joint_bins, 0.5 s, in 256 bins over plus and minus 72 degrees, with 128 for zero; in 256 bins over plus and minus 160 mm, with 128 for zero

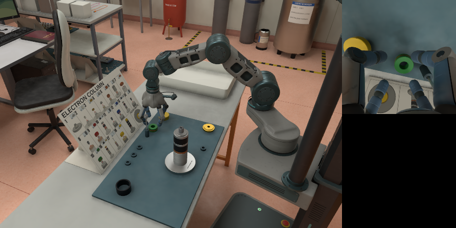R joints 36 -67 44 75 0 60 -43, 604 141 68, 0 0 -100, 28 96 0, 67, tips 0 -43 158, 43 0 157, 0 43 157, -43 0 158. Torso joints 566. Camera -106 949 890, 48 -64 -59, -80 -60 0

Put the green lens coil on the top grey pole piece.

128 128 134 130 128 120 128 107 128 128 128 128 128 128 128 128 128 128 128 128 128
